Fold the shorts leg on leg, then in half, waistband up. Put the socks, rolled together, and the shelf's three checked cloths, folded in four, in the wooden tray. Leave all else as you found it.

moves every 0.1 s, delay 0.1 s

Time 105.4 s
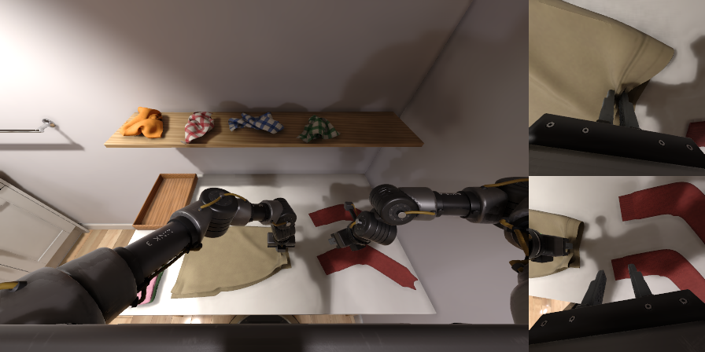C548 R570662317491597524594500534040e635576299 L520706323501600501600499499010e470601311 E500548

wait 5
L497499500
L495497500
L495494500499499501500
L495489500499499501500
L495487500
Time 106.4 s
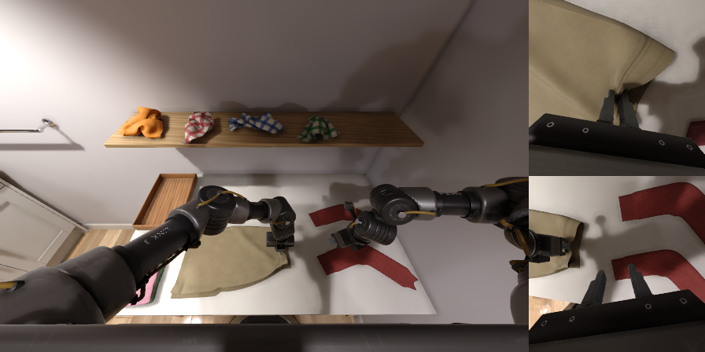C548 R570662317491597524594500534040e635575299 L518704323500600500600500500010e469600312 E500548

L496488500
L495489500
L494488500
L494488500
L493489500
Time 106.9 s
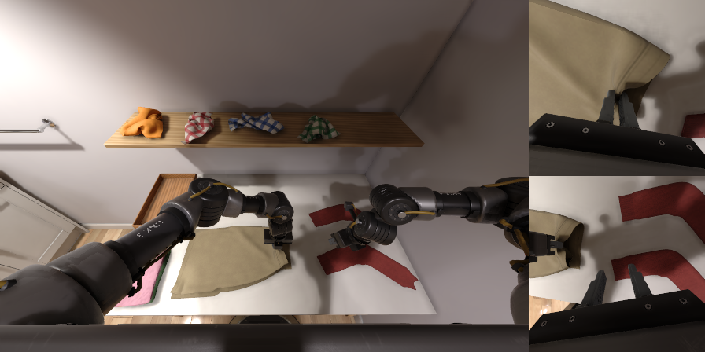C548 R570662317491597524594500534040e635575299 L515696323500600500600500500010e463596316 E500548

L492490500
L493490499
L494492499
L495495500
L498497500
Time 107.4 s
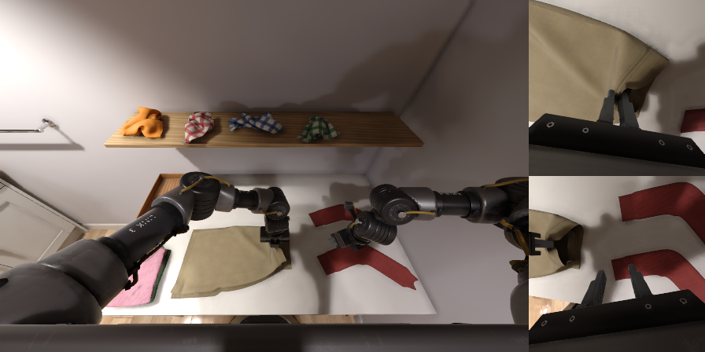C548 R570662317491597524594500534040e635575299 L512692323500600500600500500010e459594319 E500548

hold
hold
hold
L503503500
L507506500
L511509500
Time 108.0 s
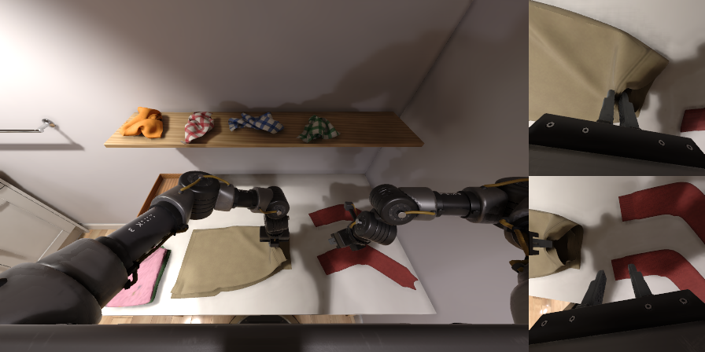C548 R570662317491597524594500534040e635575299 L512692323500600500600500500010e459594319 E500548

L513512500
L512514499
L510515499
L507515500
L504515500
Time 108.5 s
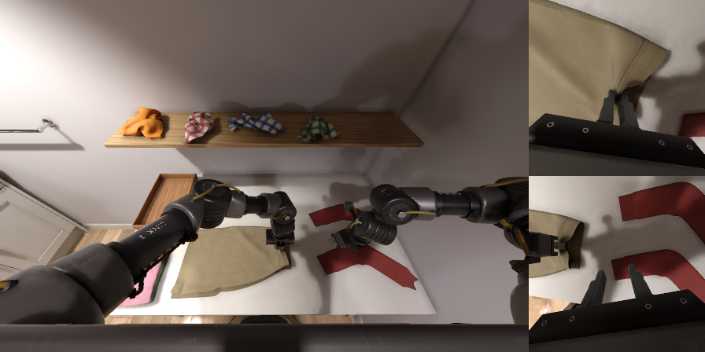C548 R570662317491597524594500534040e635575299 L518699323499600500600501500010e467598314 E500548

L503512500
L502509500500501500510
L503505500500500500507
L503502500501500500515
L504500500
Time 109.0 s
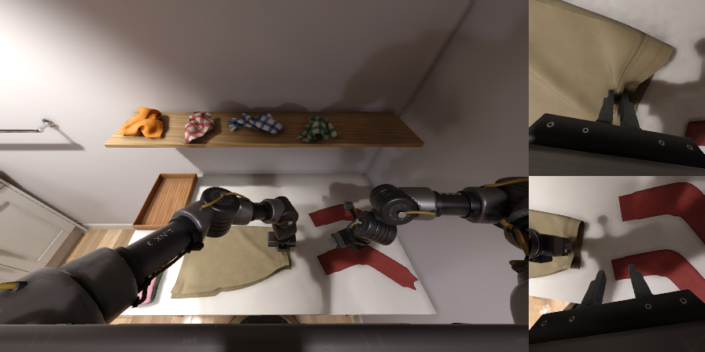C548 R570662317491597524594500534040e635575299 L520705323499600500600501500020e472601310 E500548

L504500500500500500515
L504500500
L504500500500500500507
L504500500
L504500500500500500508
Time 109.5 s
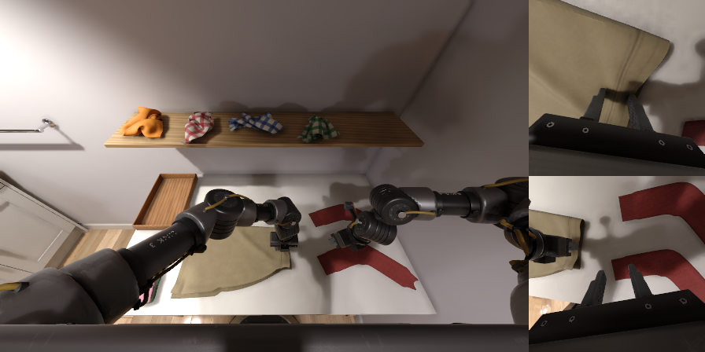C548 R570662317491597524594500534040e635575299 L522705323499600500600501500040e474601309 E500548

L505500499
L504499499
L503492499501503500500
L501484500502505499500
L499478501503508499500
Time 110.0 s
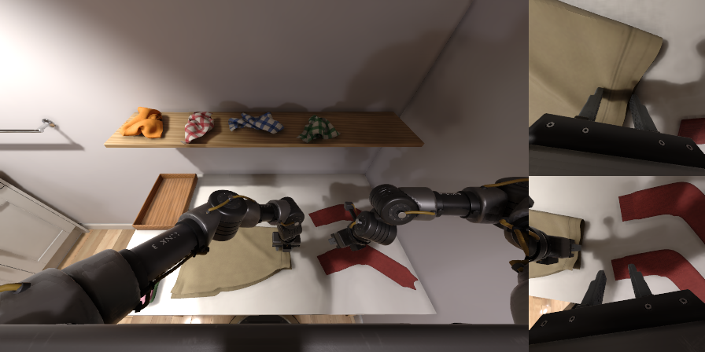C548 R570662317491597524594500534040e635575299 L525702323500600501600501497048e475599310 E500548

L499476501504510500500
L499480502504513499500
L499485503504515498500
L496488505504516498500
L495488507504516498500
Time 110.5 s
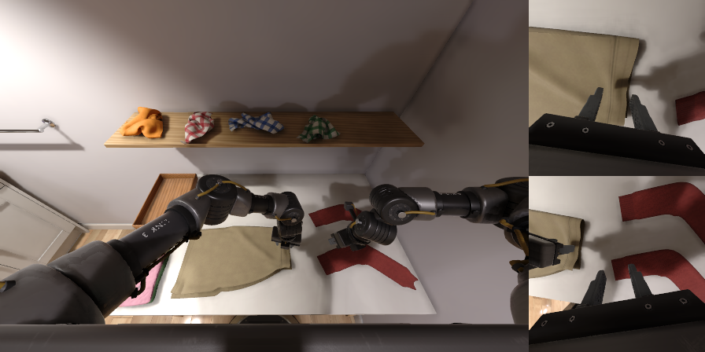C548 R570662317491597524594500534040e635575299 L524692324503600508597499474048e468592317 E500548

L493489510504516498500
L493491511503516498500
L492492512504516498500
L492492513504516497500
L492493514504516497500e485487509
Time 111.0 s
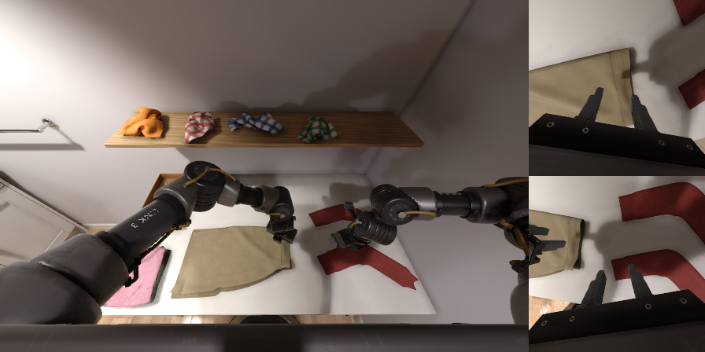C548 R570662317491597524594500534040e635575299 L521687330510599514584499446048e460585323 E500548

L493495513504516498500e487486508
L495496512504516498500
L496497511504516498500
L497499510503516497500
L499500508501516497500
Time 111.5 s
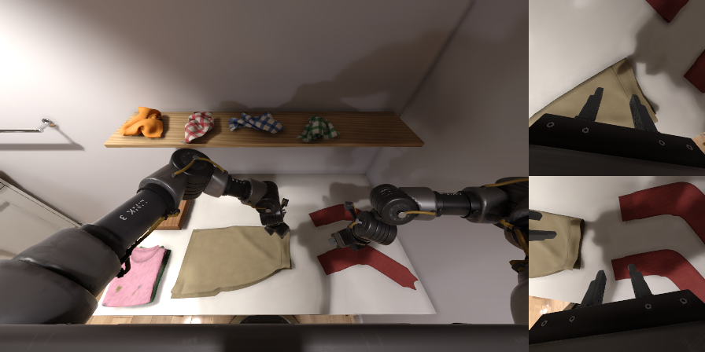C548 R570662317491597524594500534040e635575299 L518684336519597516564500423048e454580326 E500548

L499502508501516497500
L500503508501516497500
L499504507501516497500e490504500
L500505507501516497500e490507499
L500507507501516496500e493508499
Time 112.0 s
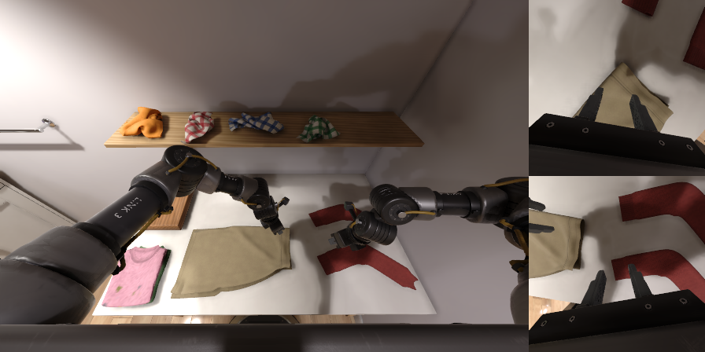C548 R570662317491597524594500534040e635576299 L517686341528595511538499408048e449581326 E500548

L500507507501516496500e494509498
L499509507501517497500e495512496
L500510506501516497500e499511496
L500508504501512498500
L500506503501509498500
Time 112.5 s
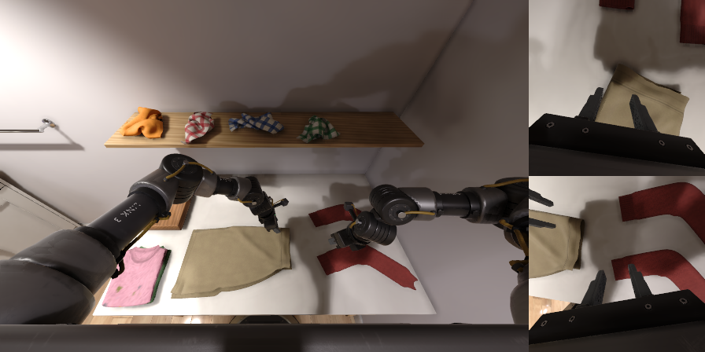C548 R570662317491597524594500534040e635576299 L517691344536593503509499400048e448586325 E500548

hold
L500501500
hold
L500500500
hold
L500502500
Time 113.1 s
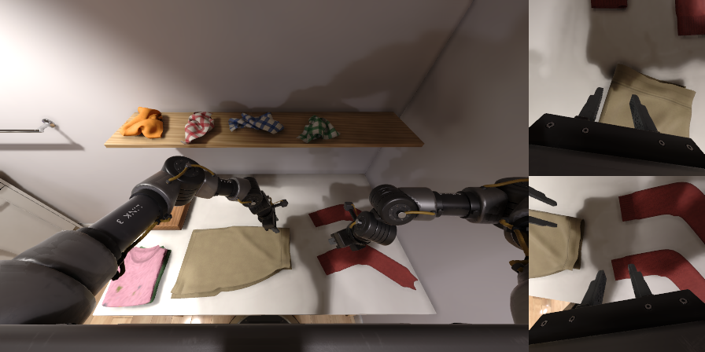C548 R570662317491597524594500534040e635576299 L517692345537593501503500400048e448586325 E500548

L500505500
L500506500
L500506500
L501506499
L501505499
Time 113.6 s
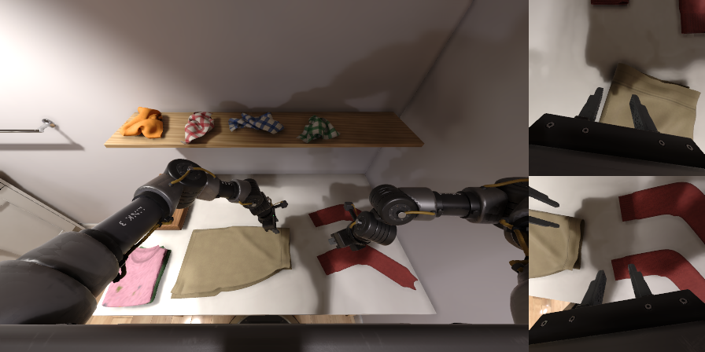C548 R570662317491597524594500534040e635576299 L518695345537593501503500400048e450588323 E500548

L501505500
L500505500
L500505500
L500506500
L501506500
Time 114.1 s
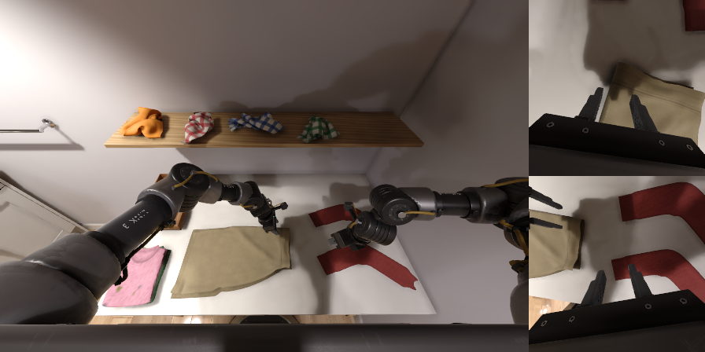C548 R570662317491597524594500534040e635576299 L518698345537593501503500400048e451590322 E500548

L501506500
L500505501
L500505500
L500505500
L500506499
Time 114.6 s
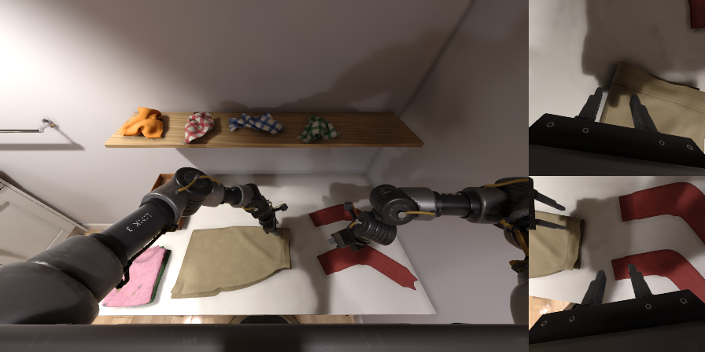C548 R570662317491597524594500534040e635576299 L518701345537593501503500400048e453593321 E500548

L500506499
L500506500e501509496
L500505501e500509496
L500503500e500505497
hold
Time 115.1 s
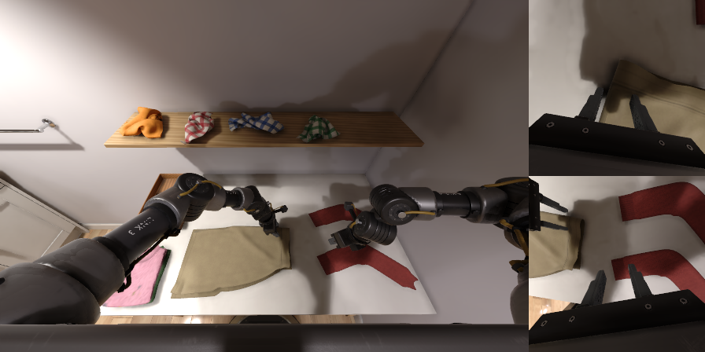C548 R570662317491597524594500534040e635575299 L518704345537593501503500400048e453596319 E500548

hold
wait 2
L500501500
L501502500
L501502500
L501502500
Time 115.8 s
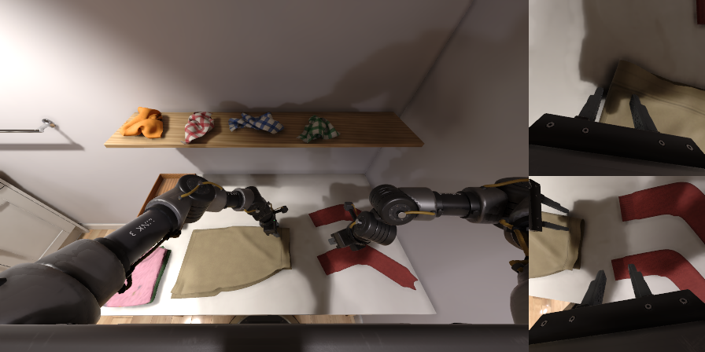C548 R570662317491597524594500534040e635576299 L519705345537593501503500400048e454597318 E500548

L501503500
L501503499500500500495
L501502499
L501502498500500500491
L500502498
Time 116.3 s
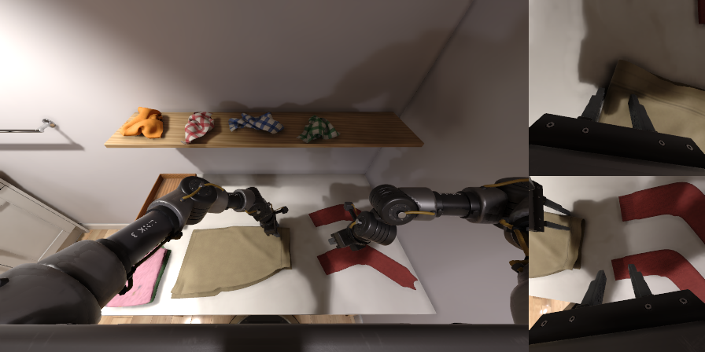C548 R570662317491597524594500534040e635576299 L519705345537593501503500400038e455598318 E500548

L500502498501500500494
L500503497
L500502498500500500496
L500503497
L500503498500500501494
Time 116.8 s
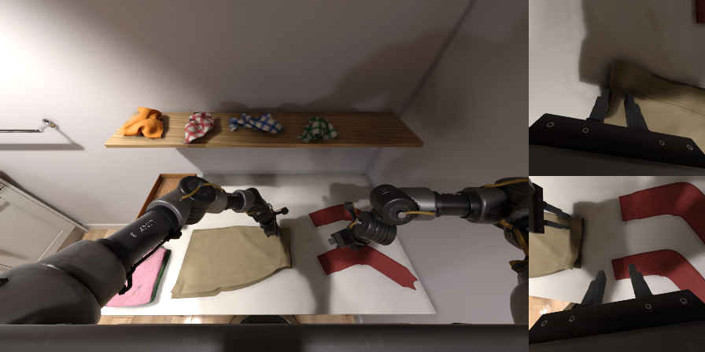C548 R570662317491597524594500534040e635576299 L519705344538593501503500400028e454598318 E500548

L500502497
L500503498501500500496
L500503498
L500503498500500500494
L500503497
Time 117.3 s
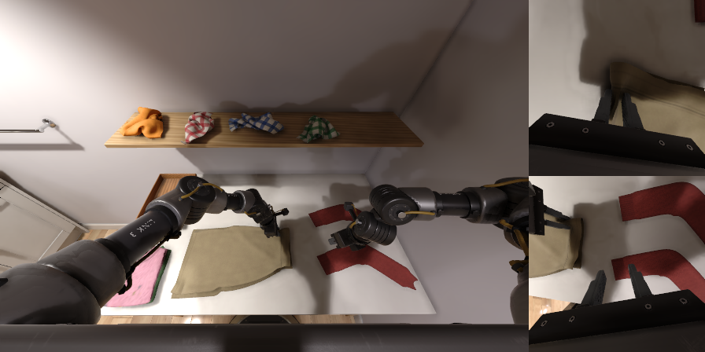C548 R570662317491597524594500534040e635576299 L520706343537593501503500400013e454598318 E500548

L499503497500500500496
L499503497
L500503497500500500497
hold
L500503496
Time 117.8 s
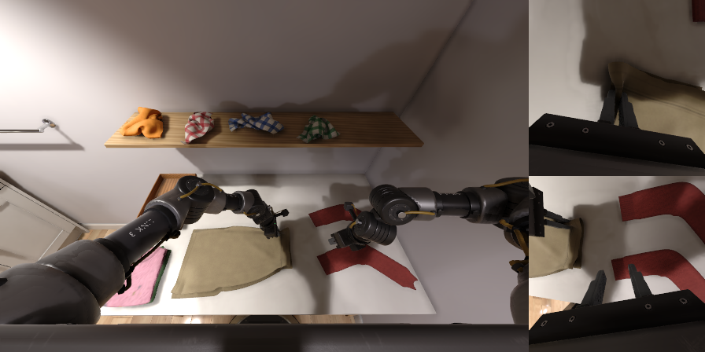C548 R570662317491597524594500534040e635576299 L519705342537593501503500400008e453598318 E500548

hold
L500503496
hold
hold
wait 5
R493502502498502501500 L499501498
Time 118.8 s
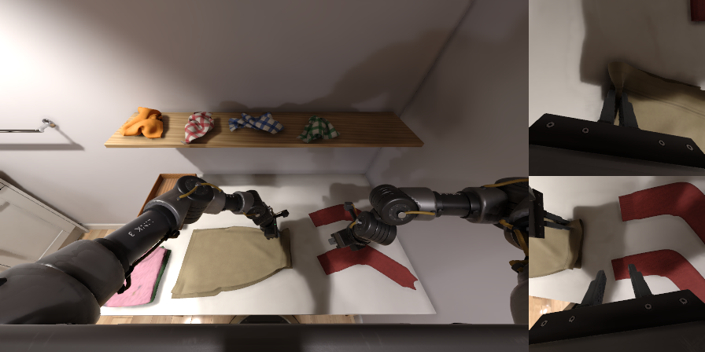C548 R570662317491597524594500534040e635576299 L519705341537593502503500400008e453598318 E500548

R485505505495504503503 L499499499
R478509508492505505500 L500497500
R474511509489506506504 L500495501
R476512508489507506500 L500493501
R478512508490507507500 L500492501
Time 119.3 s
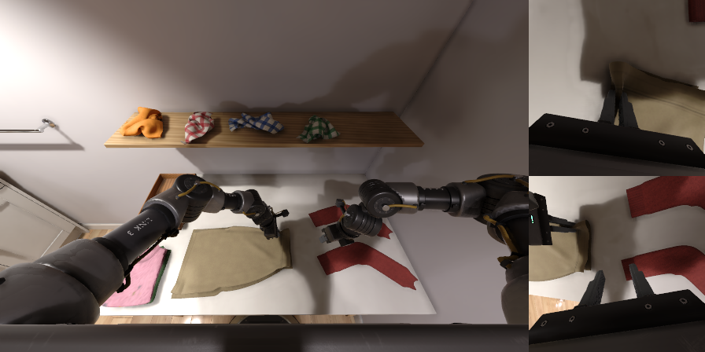C548 R562666319486598514596510527044e629578304 L519704340537593501503500400008e452597319 E500548

R482512506491506509500 L500492500
R485512506494505511500 L500492500
R488514505496504513500 L500493501
R489514505497504514500 L501492500
R489514505497504514500 L501492500
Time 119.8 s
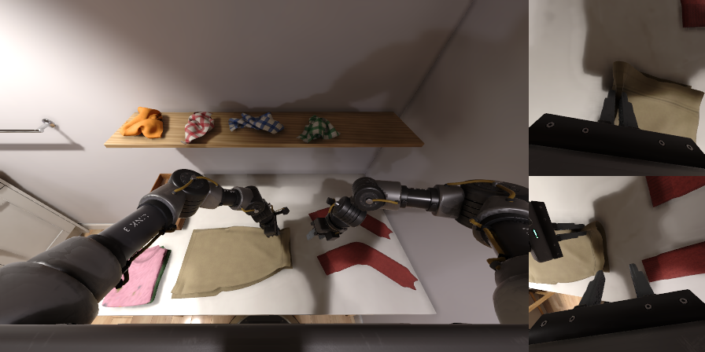C548 R552673323469595502594530514044e627584303 L519700341537593501503500400008e450594321 E500548

R490515505497504514500 L500492500
R491515505498504514500 L500493500
R492515505498504514500 L500493500
R494514504497504515500 L501492500
R495514504497504514500 L500492500
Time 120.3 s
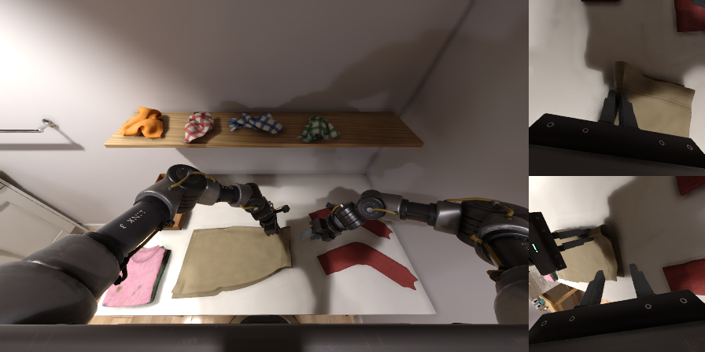C548 R546681326446584500584554505044e629593296 L519696341537593501503500400008e449591322 E500548

R496514504499503514500 L500493499
R495513504500501515500 L500493499
R496513503500500515500 L500492500
R496513504501500515500 L500492499
R497514503501500514500 L500493499
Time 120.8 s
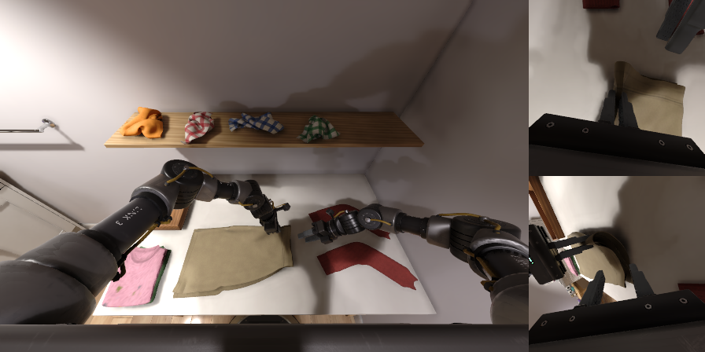C548 R544688328425566499566575500044e628602291 L519692341537593501503500400008e447588324 E500548

R498513502500500514500 L500493499
R499510502500501511500 L500494499
R499507502500501508500 L500496500
L501498500
R499501500500500501500
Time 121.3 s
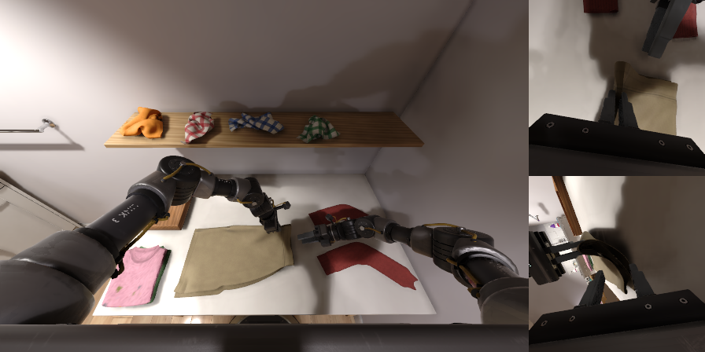C548 R543695329412547500547588499044e621611289 L519689340537593501503500400008e446586325 E500548

hold
L500499499
hold
hold
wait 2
R500500500501499500500
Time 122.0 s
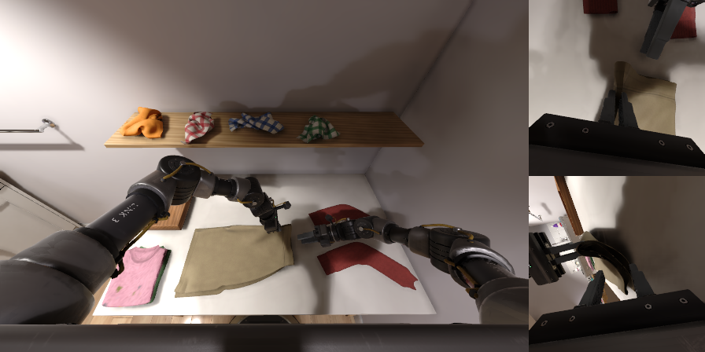C548 R542695329412547500547588500044e621611289 L519689340537593501503500400008e446586325 E500548

R500500501504498500500
R500501502507497500504
R499501502510495501500
R499501503512494501505
R498502503513493501500
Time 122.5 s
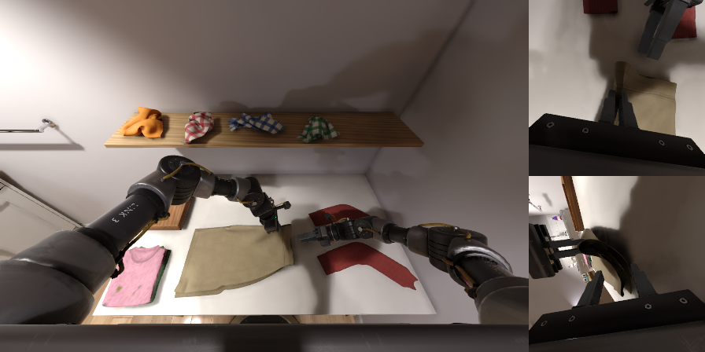C548 R542695330411546500546588513049e620611289 L519689340537593501503500400008e446586325 E500548

R497502504514493501500
R497501503513493501500
R497501502513493500504
R497501501513494500500
R497501501513494501500
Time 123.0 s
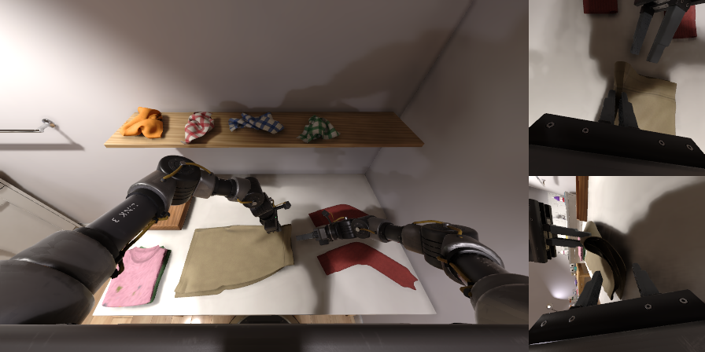C548 R541696332411545500541581543053e617611292 L519689340537593501503500400008e446586325 E500548

R496501501513493501500
R495501500511494501500
R494501500506497501500
R495501500502499500500
R495500500
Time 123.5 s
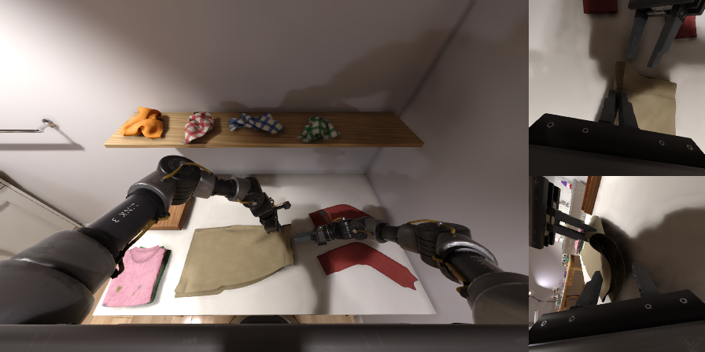C548 R538697332410544500535574558053e615612293 L519689340537593501503500400008e446586325 E500548

R495500500
R494500499
R494500499
R494500500
R494500500
